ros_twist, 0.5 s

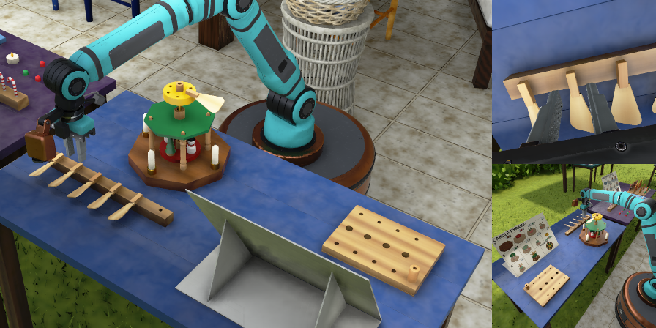R 921 -166 81, 0 0 -100, 1 100 0, 30. Camera 1942 957 1230, -67 -40 -62, -54 84 5

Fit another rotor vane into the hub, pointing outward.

twist: {linear: {x: 0.001, y: 0.001, z: -0.004}, angular: {x: 0.00, y: 0.00, z: -0.02}}
gripper: {position: 0.030}
